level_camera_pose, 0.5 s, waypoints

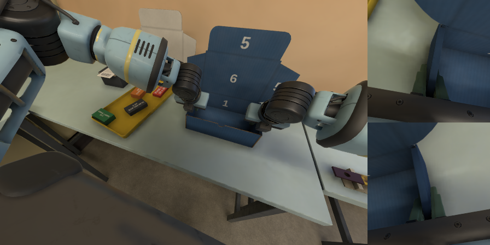R 268 362 310, 18 87 46, 93 0 -37, 9. L 45 363 398, 17 87 47, 93 1 -36, 10. Base. Head 22 49. Camera 394, 0 76 65, 100 0 0
R567591327518587546593500463009 L511591349517587547593501464010 B500500500 E500500

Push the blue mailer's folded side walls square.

R567587327519587546593500463023 L511587348517586547593501464025 E499500
